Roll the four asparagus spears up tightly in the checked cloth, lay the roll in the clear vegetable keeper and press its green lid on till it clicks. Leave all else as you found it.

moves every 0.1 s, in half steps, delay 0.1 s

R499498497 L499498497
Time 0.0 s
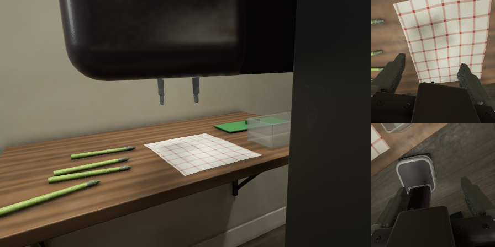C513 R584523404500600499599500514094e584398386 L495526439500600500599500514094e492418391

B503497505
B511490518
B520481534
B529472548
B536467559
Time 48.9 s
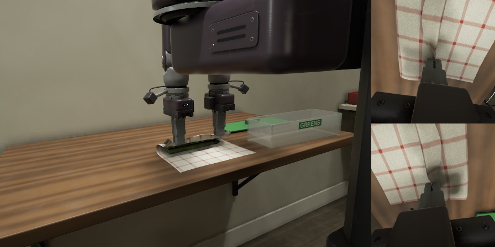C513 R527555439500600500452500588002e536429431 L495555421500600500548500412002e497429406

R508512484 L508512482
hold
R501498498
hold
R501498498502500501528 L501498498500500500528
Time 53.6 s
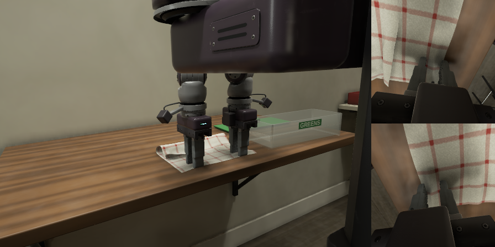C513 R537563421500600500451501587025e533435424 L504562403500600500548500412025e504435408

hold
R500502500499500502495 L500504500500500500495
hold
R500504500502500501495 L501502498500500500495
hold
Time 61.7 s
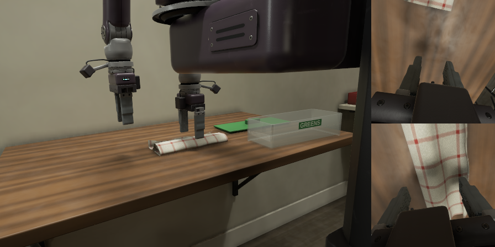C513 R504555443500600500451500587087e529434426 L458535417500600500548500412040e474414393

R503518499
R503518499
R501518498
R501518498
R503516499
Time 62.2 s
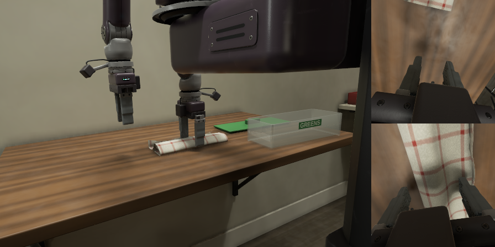C513 R504560443500600500451500587087e528439427 L458535417500600500548500412040e474414393

R503516499
hold
hold
hold
hold
hold
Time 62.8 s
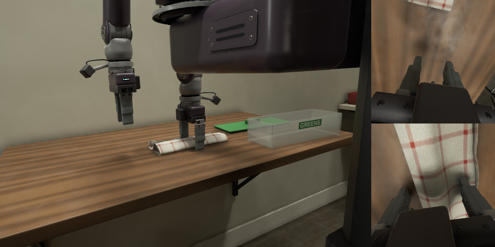C513 R504562443500600500451500587087e527441427 L458535417500600500548500412040e474414393

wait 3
R504498500499500502496
hold
R502498501500500500496
hold
R501498498500500500496
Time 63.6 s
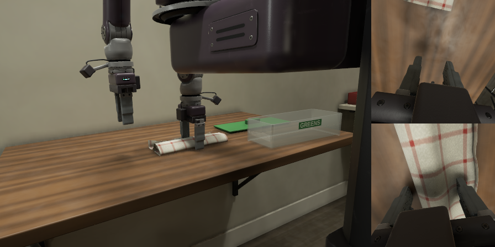C513 R504562443500600500451500587080e528441427 L458535417500600500548500412040e474414393

hold
R503498499500500500496
hold
R503500499500500500496
hold
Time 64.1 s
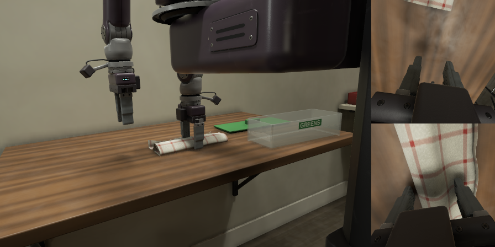C513 R504563443500600500451500587068e528441427 L458535417500600500548500412040e474414393

R501498498502500501496
hold
R503498499500500500496
hold
R503498499500500500496
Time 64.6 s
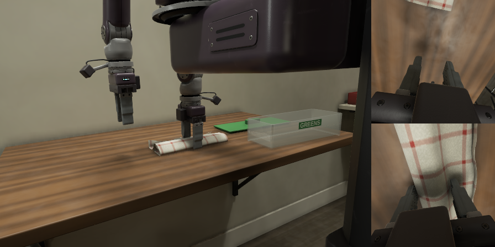C513 R504562443500600500451500587060e528441427 L458535417500600500548500412040e474414393

hold
R503498499500500500496
hold
R500498500500500500496
hold
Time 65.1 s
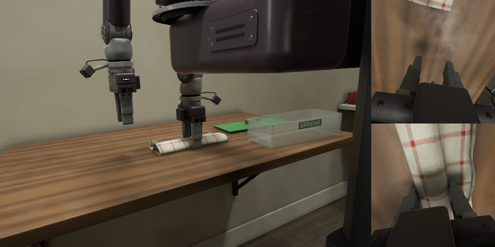C513 R504562443500600500451500587048e528441427 L458535417500600500548500412040e474414393

R503500499500500500496
hold
R503500497500500500496
hold
R503500499500500500496
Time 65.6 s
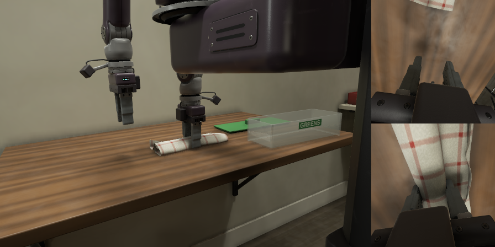C513 R504562443500600500451500587043e528441427 L458535417500600500548500412040e474414393

hold
R503500499500500500496
R503500497500500500505
hold
hold
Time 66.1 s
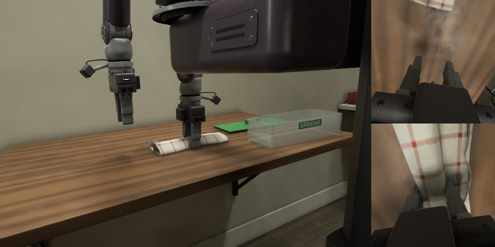C513 R504562443500600500451500587042e528440427 L458535417500600500548500412040e474414393

R503500499
hold
hold
R503500499499500502504
hold
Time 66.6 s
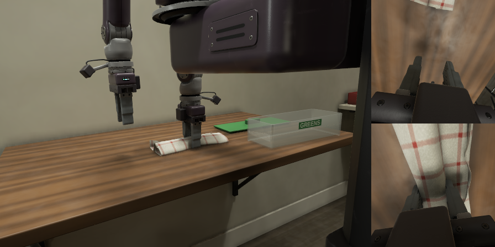C513 R504562443500600500451500587041e528440427 L458535417500600500548500412040e474414393

R503500499500500500500
hold
hold
hold
hold
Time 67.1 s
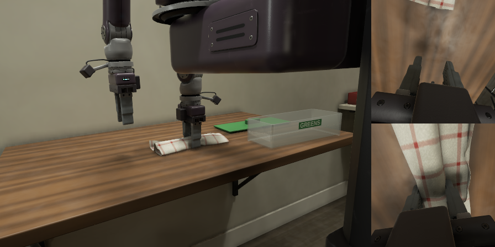C513 R504562443500600500451500587041e528440427 L458535417500600500548500412040e474414393

hold
hold
hold
hold
hold
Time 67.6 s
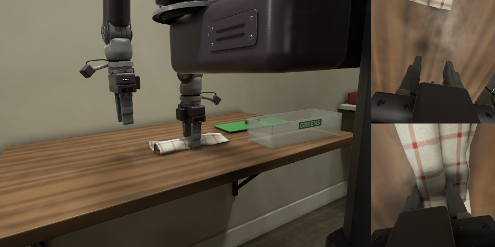C513 R504562443500600500451500587041e528440427 L458535417500600500548500412040e474414393

hold
hold
hold
hold
hold
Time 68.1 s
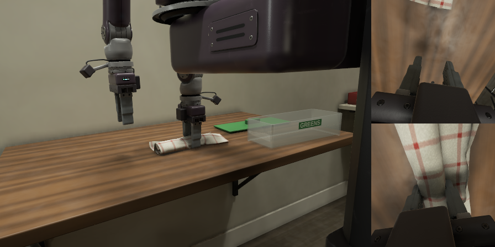C513 R504562443500600500451500587041e528440427 L458535417500600500548500412040e474414393

hold
hold
hold
hold
hold
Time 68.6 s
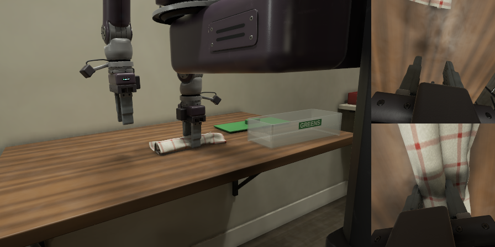C513 R504562443500600500451500587041e528440427 L458535417500600500548500412040e474414393

hold
R503484499
R503466497
R501456498
R503454499
